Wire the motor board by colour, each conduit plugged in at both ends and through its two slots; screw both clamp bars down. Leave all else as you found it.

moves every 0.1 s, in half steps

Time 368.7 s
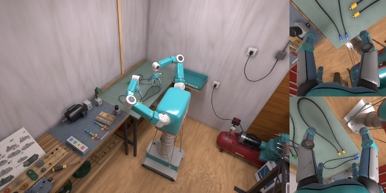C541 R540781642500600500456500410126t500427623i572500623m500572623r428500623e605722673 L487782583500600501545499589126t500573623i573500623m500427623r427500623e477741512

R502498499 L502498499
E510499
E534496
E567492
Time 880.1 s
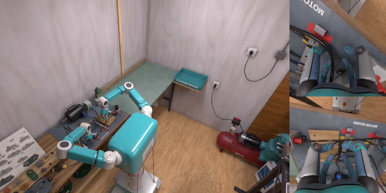C541 R416810528500600501409500459032t500477623i523500623m500523623r477500623e468754577 L386834477503600505574502432036t500525623i525500623m500476623r475500623e371758407

R494498466495428503500
R494498466497430502500 Li496500499
R493500465498428504500e480508486
R490506467497428506500e484508488
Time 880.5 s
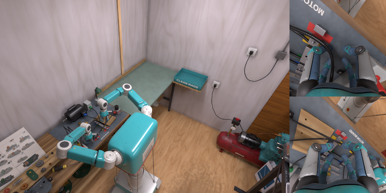C541 R414810521499600497438497421032t500477623i523500623m500523623r477500623e464757575 L386834477503600505574502432036t500525623i525500623m500476623r475500623e371758407

R489508469497428506500
R489510469499430505500 Li496500499
R489508469499434505500
R495506480499458505500
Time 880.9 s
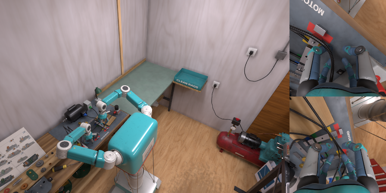C541 R412812515497600494488494401032t500477623i523500623m500523623r477500623e460761572 L386834477503600505574501432036t500525623i525500623m500476623r475500623e371758407

R500500493499486503500
hold
hold
R496502484499470503500
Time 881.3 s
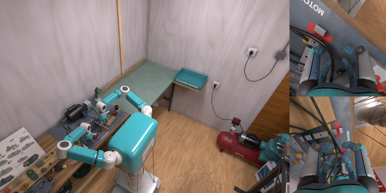C541 R411813513497600493500493400032t500477623i523500623m500523623r477500623e460762571 L386834477503600505574502432036t500525623i525500623m500476623r475500623e371758407

R490510471499442505500
R487514466499442505500
R486514467499454505500
R483516466499474503500
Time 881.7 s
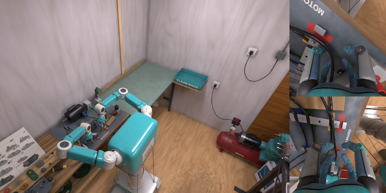C541 R408816506496599490540492409032t500477623i523500623m500523623r477500623e455766567 L386834477503600505574501432036t500525623i524500623m500476623r475500623e371758407

R482518469501490502500
R488512479e489502485
Re498496497
R502498496
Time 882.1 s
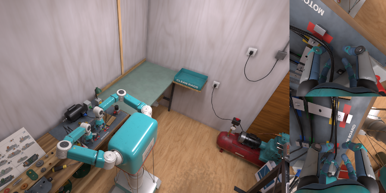C541 R405819502496599490544493410032t500477623i523500623m500523623r477500623e452767564 L386834477503600505574502432036t500525623i524500623m500476623r475500623e371758407

hold
hold
hold
R495508491502500499500
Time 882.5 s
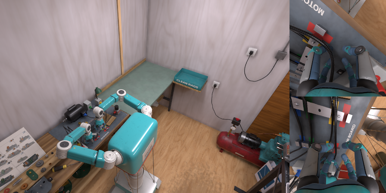C541 R405819502496599490544493410032t500477623i523500623m500523623r477500623e452767563 L386834477503600505574502432036t500525623i524500623m500476623r475500623e371758407

R488522484505500497500 Li497500499
R487528482507500496500
R488526484508500498500
R491524489 Li498500500
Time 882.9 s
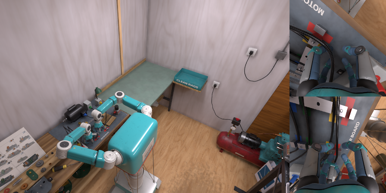C541 R403824499498600494544495410032t500477623i523500623m500523623r477500623e448769558 L386834477503600505574502432036t500525623i524500623m500476623r475500623e371758407

R496522493502500499500
R500520496
R501518497
R502510499
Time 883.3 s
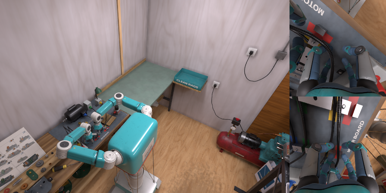C541 R402830498499600496544496410032t500477623i523500623m500523623r477500623e447772556 L386834477503600505574501432036t500525623i525500623m500476623r475500623e371758407

R502504499
Li497500499
hold
hold
R502494499t500509500i492500500m500491500r508500500
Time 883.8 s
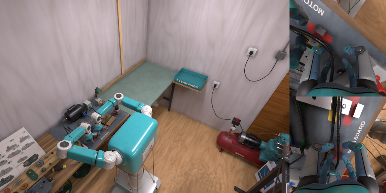C541 R402831498499600496544496410031t500477623i523500623m500523623r477500623e447773556 L386834477503600505574502432036t500525623i525500623m500476623r475500623e371758407

R500492500t500503499i498500499m500497499r503500499
Rt500506498i492500497m500491496r508500497
Rt500505500i495500500m500494500r505500500
Rt500503501i497500501m500496501r503500501
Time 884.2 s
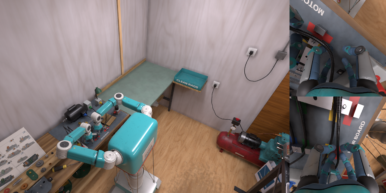C541 R402831498499600496544496410018t500484622i516500621m500515622r484500622e447772556 L386834477503600505574502432036t500525623i525500623m500476623r475500623e371758407

Rt500503501r502500502
Rt500503500i496500500m500497500r504500500
Rt500504498i495500498m500494497r505500498
Rt500508496i489500495m500488494r511500494
Rt500511494i486500492m500483491r515500492
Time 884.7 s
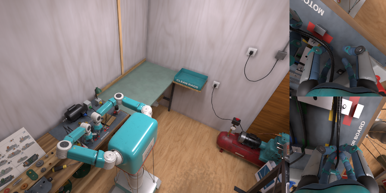C541 R402831498499600496544496410011t500488623i513500622m500513623r487500622e447772556 L386834477503600505574502432036t500525623i525500623m500476623r475500623e371758407

hold
hold
Lt500504500i502500499m500495500r496500500
L501496497t500512500i512500500m500488500r488500500
R503498498503502501500 L501494497i514500500
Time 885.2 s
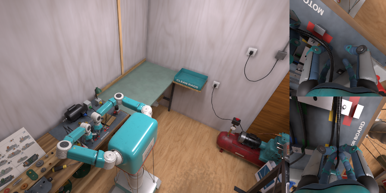C541 R402831498499600496544496410009t500489622i512500622m500512623r489500622e447772557 L385834477503600505574501432043t500529623i526500623m500472623r472500623e371758407

R503500498503504501500 L502490499i515500500m500489500
R503500498502506499500 L503484501i512500500m500493500
R506502499502508499500 L503478501i509500499m500495500
R506502499503508501500 L503474498
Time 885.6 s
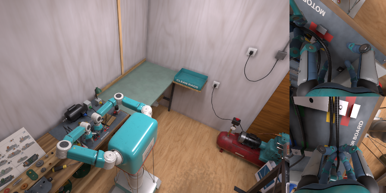C541 R403831498499600497539498408009t500489622i512500622m500512623r489500622e447772556 L386831477503600505574502432062t500537623i541500623m500461623r464500623e371757407

R507502500504508500500 L502470496i503500500
R507504500503508498500 L502466496i500500501
R507504500503508498500 L502462496i498500500
R508504502503508498500 L502460496i496500500m500501500
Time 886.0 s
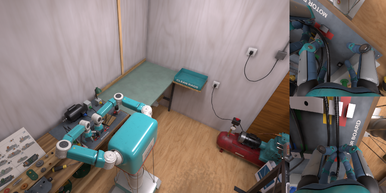C541 R404832498500600500534500406009t500489622i512500622m500511622r489500622e447772556 L386824477503600505574502432063t500537623i544500623m500460623r463500623e372753405

L502456496i494500500
L501454495i493500500m500502501
L501456495i494500500
L501460495i497500500m500502501
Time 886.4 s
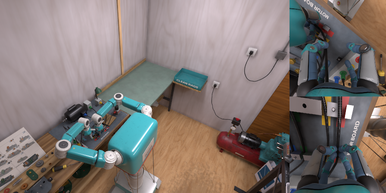C541 R404833498500600500532500405009t500489622i512500622m500511622r489500622e447772556 L386815476503600505573501432062t500537623i537500623m500462624r463500623e373749403

L502472496m500502500
L502486499
Lm500502499
hold
hold
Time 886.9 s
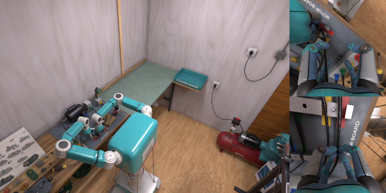C541 R404833498500600500532500405009t500489622i512500622m500511622r489500622e447772556 L386813476503600505574501432059t500537623i537500623m500464623r463500623e373748402

L498496501t500508500i508500500m500491500r492500500
L492494502t500509500i509500500m500488500r491500500
L490494503m500487500
L491494505m500490500
